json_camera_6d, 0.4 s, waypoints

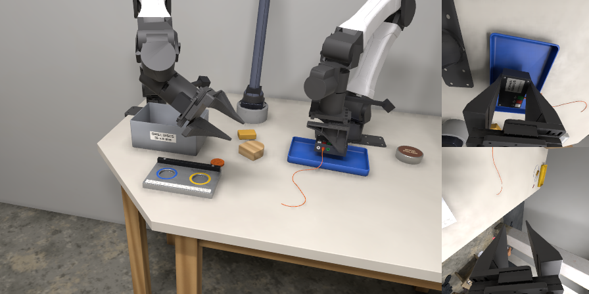R 24 -37 720, 78 62 1, 59 -75 -31, 40. L 315 -6 934, -1 88 48, -32 45 -83, 49. Camera 483, 4 -87 -49
{"right": {"position": [0.024, -0.037, 0.720], "rotation": [0.185, -0.244, 0.952, 0.592, -0.745, -0.306], "gripper": 0.040}, "left": {"position": [0.315, -0.006, 0.934], "rotation": [0.947, 0.164, -0.277, -0.321, 0.452, -0.832], "gripper": 0.049}}

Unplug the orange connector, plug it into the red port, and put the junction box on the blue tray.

{"right": {"position": [0.024, -0.037, 0.720], "rotation": [0.185, -0.244, 0.952, 0.592, -0.745, -0.306], "gripper": 0.040}, "left": {"position": [0.314, 0.011, 0.943], "rotation": [0.947, 0.165, -0.277, -0.322, 0.451, -0.833], "gripper": 0.039}}
